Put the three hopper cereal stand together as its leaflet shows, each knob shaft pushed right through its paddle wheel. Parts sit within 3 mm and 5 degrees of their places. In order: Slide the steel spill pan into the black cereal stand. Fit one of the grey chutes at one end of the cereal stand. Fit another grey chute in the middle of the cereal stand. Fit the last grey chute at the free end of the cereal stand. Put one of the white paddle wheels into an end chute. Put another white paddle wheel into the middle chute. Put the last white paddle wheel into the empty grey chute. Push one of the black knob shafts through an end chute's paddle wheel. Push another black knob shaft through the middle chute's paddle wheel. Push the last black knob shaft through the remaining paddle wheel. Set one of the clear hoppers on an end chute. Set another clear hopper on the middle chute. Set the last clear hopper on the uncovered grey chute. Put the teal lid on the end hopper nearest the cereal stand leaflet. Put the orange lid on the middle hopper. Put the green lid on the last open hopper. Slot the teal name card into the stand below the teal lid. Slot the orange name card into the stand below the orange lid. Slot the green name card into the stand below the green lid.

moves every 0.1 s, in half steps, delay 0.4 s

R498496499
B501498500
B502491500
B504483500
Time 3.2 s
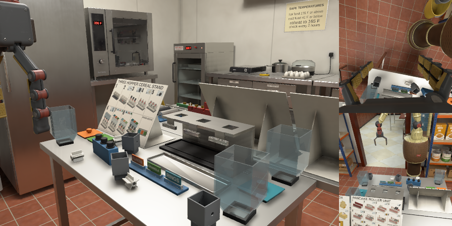C513 R438528353499600500415499553132e375382385

B506474500
B508466499
B510458499
B511452499
R497498501 B512447499
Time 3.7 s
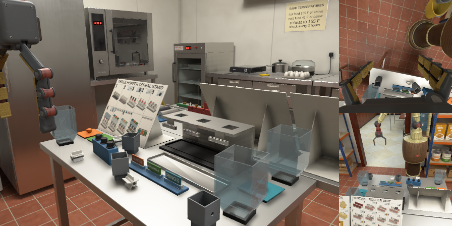C513 R442528351499600500415499553132e379382384

B513443499
B514440500
B514439500
B514440499
B514441499
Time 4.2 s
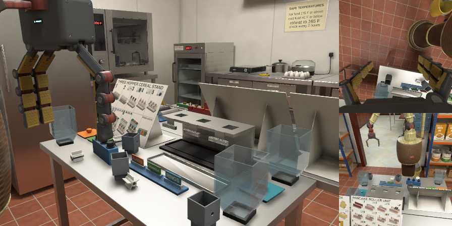C513 R466528343499600500416499554132e400383376

B513444499
B512448499
B511454499
B510460500
B508467500
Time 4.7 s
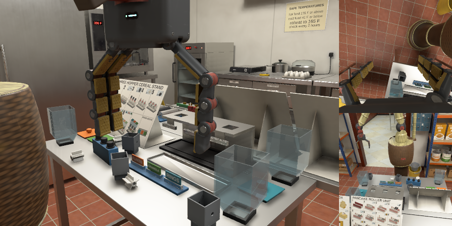C513 R496528332499600500416499554132e430382366

B505476500
B503485499
hold
hold
hold
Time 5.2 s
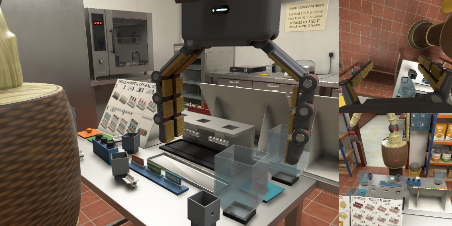C513 R516528325499600500416499554132e451382358

hold
hold
hold
hold
hold
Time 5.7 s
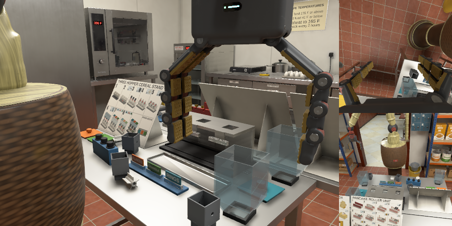C513 R518528324499600500416499554132e455382357

hold
R494504517500496500460
R493512538500492500460
R491522569500484500460
R488528591501480498500
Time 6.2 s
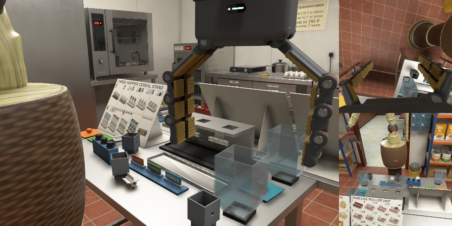C513 R519528323499600500416499554132e456382356

R483534606500476500500
R484536609501474498500
R485536607503472499460
R485536605503472499460
R485536605502472501460
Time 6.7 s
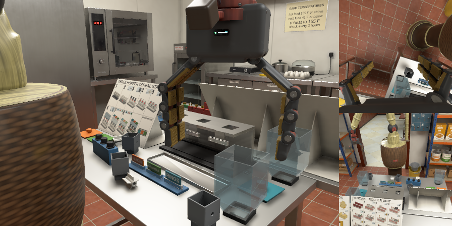C513 R517534339499600500410499544129e456382362

R483536606502470501460
R485536607503468499460
R484536609504468499460
R484534609504468499460
R485536607503468499460
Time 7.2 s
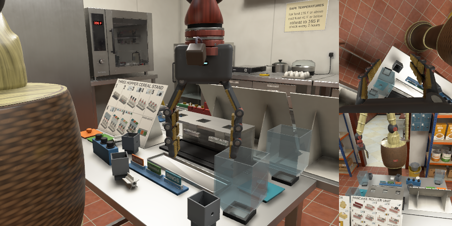C513 R513544367499600499402499520091e460385374

R483536606503468499460
R485536607503468499466
R485538607503470499500
R485542605504470499500
R484548602504470501500
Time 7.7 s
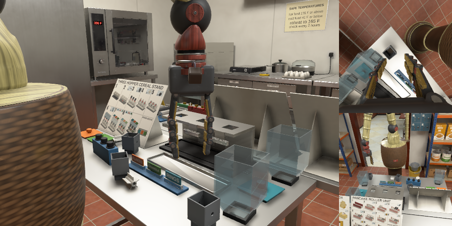C513 R510555395499600499400499491053e466390388

R487552599503470499500
R486554599503472499500
R485552600503474499500
R485552600504474499500
R486554599504474499500
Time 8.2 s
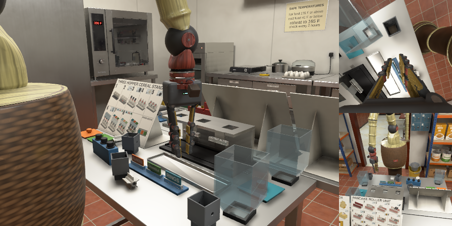C513 R507566422499600499407499464023e471398406

R487556593503476499500
R489556587503480499500
R491548564502486501500
R493536540502490501500
R496516518
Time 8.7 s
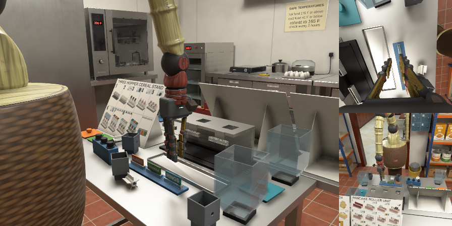C513 R503581448500600499418499443023e474412426

R499502504
R501496498503500499500
hold
hold
hold
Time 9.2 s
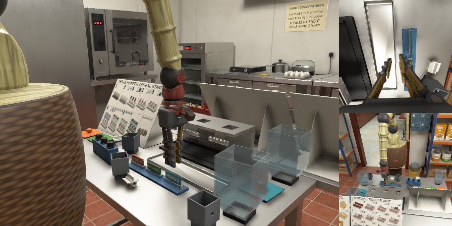C513 R502591460500600499424499435023e474423437

hold
R498496499
R498494499
hold
hold
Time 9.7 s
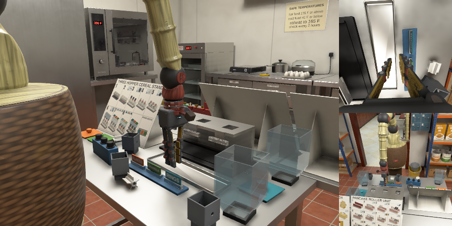C513 R502591460500600500424500435023e474423437

hold
R499504496
R502512494500500500490
R503522492
R504530493
R503534492
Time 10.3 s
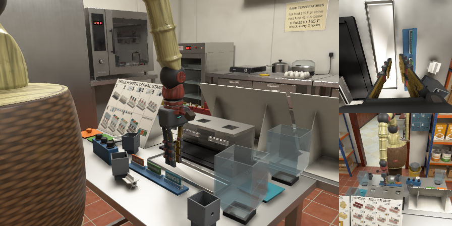C513 R502591460500600500424500435023e474423437

R499532496500500500500
R497524497
R498516499
R500506500
hold
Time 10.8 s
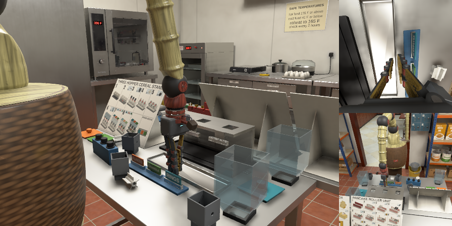C513 R503599459499600500424499435013e477429438

R497498497500500500487
hold
hold
hold
hold
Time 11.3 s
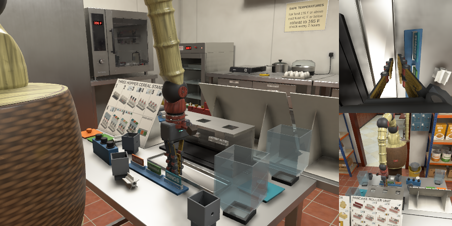C513 R503602459500600500424500435013e479432439

R498498499
hold
hold
hold
hold
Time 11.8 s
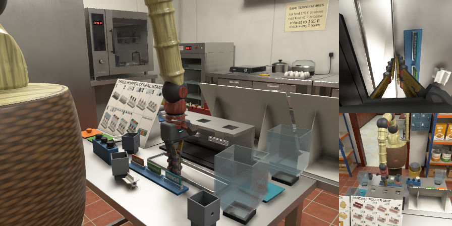C513 R503602458499600500424499435002e479433439

R498488499
R497478501
R492470512501500496500
R482470523504498493500
R470480538510496489500
R463496547513494486500
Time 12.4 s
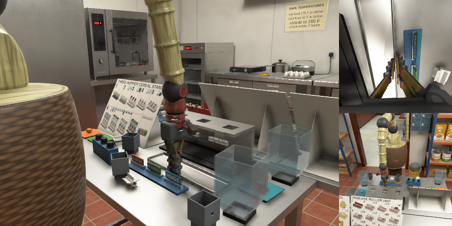C513 R503601459499600500424499435002e479432439

R470508538510496489500
R482510523506498494500
R493506508
R498500499
hold
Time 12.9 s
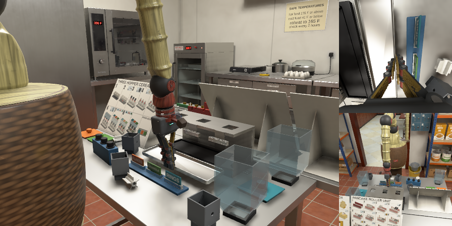C513 R497598467508600506426510433002e472428442

hold
R498496499
hold
R501496503503500499500
R508496507
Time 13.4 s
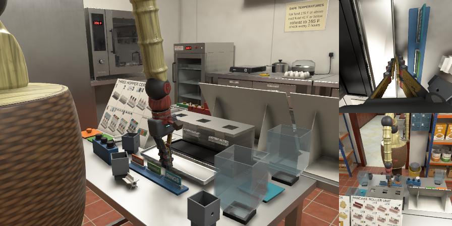C513 R496600469509599508426512433002e469430443

R517496512503500497500
R525496519503500497500
R530494523504500495500
R530494525504500495500
R530494525504500495500
R528496524504500495500
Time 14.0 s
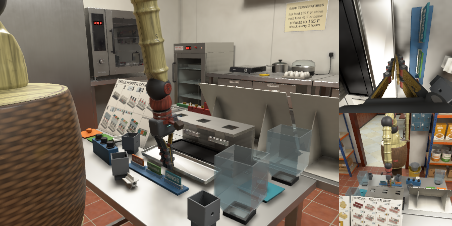C513 R498600471510599509427513433002e470430444

R526496522504500495500
R523496520
R518496517503500499500
R513498513503500499500
R509498505503500499510
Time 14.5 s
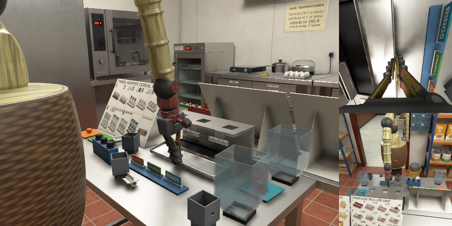C513 R506600477513599511427517434002e471433444

R504496501501500498507
hold
hold
hold
hold
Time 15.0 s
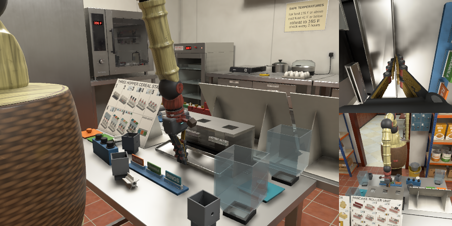C513 R510600482514598513427519434002e473434446

hold
hold
hold
hold
hold
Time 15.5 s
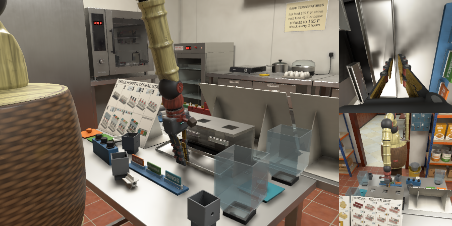C513 R510600481515598513427520434016e472434445

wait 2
R500496500
R502492501499500502500
R505490504
R507490504501498503500
R506490502
R506488502503500497500
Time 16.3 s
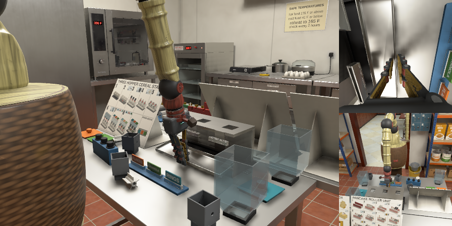C513 R511600482515598513427519434013e472434445

R503490503507500492500
R503492503512500489500
R505492504513500487500
R507494504512500489500
R509494505512500489500
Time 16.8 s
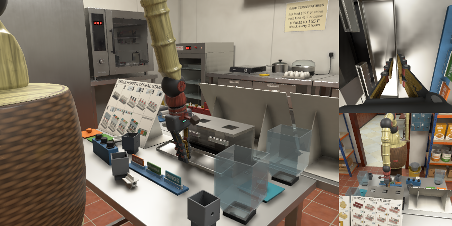C513 R512598483515598514428520434013e474433446

R510496508510500489500
R509494510510500491500
R508496509510500491500
R508494507510500489500
R506496502508502490500
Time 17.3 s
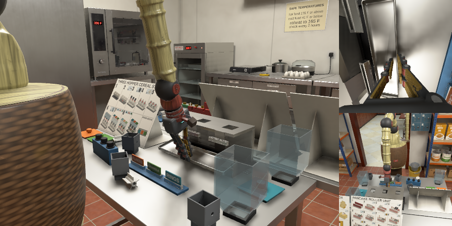C513 R514597484525594524431535437013e473433444

R506496500507502492500
R503496503507500492500
R500496506506498494500
R498496506506498496500
R502496505507500492500
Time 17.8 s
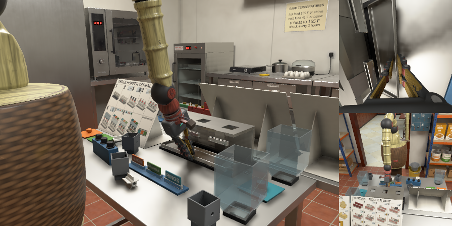C513 R517597486533589531434545440013e472435444

R505496504511500487500
R506496506513500486500
R506496508513500486500
R506498508511500487500
R506498508510500489500
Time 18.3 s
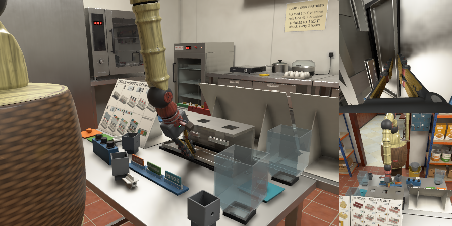C513 R517597488538585536437553443013e471436444

R506498508510500491500
R506496508507500492500
R508496509506500494500
R508498509506500494500
R506500508504500495500
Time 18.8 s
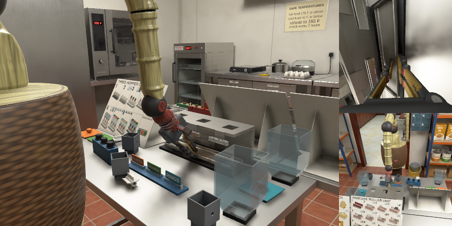C513 R519597490548576544444565449013e471441444

R502498505
R501496503503500499500
R500496500
R500498500501500498500
R500496500
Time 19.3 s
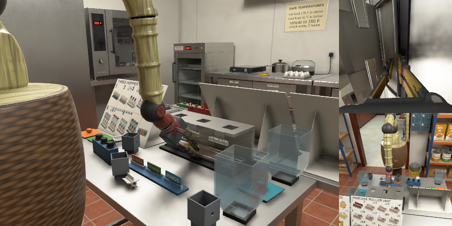C513 R521597493552571548448570452013e471445445

hold
hold
hold
hold
R494490494
R487482487
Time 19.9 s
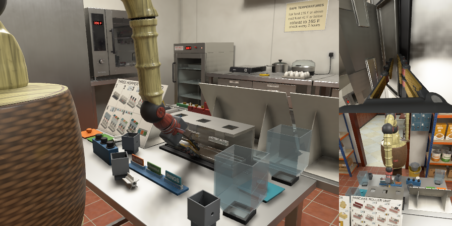C513 R522597493552570548448571452013e471446445

R478472478
R470466471
R460460463
R452462456
R447464452
R450462454499502502540
R459458465502506507540
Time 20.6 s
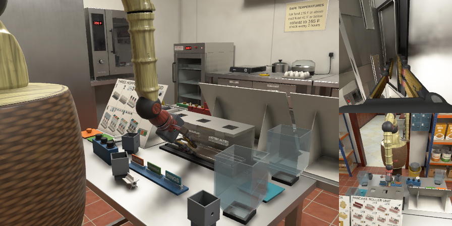C513 R518593489552570548448571452013e469440443

R471458480504510512540
R469470485509520522540
R465484486512530532540
R460494486512538538540
R458496486510540539540
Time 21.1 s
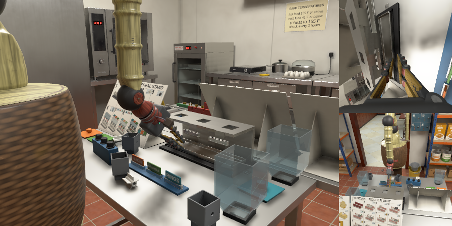C513 R505583478552571548446570453013e463429439

R455498483510540539540
R455496485509542537540
R455496483507544536534
R456496485507544536500
R457496483505544535500
